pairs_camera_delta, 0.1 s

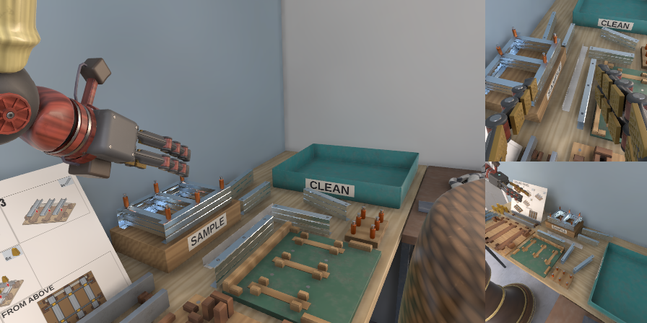R -136 0 535, 30 19 93, 95 0 -31, 70. Base. Camera 431, -7 -95 -30

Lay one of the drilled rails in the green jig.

position x=+8 y=-12 z=+54 rotation rx=-1.8 ry=+0.3 rz=+1.2 grip=-15 | base forward=+0 left=+0 turn_left=+0.0
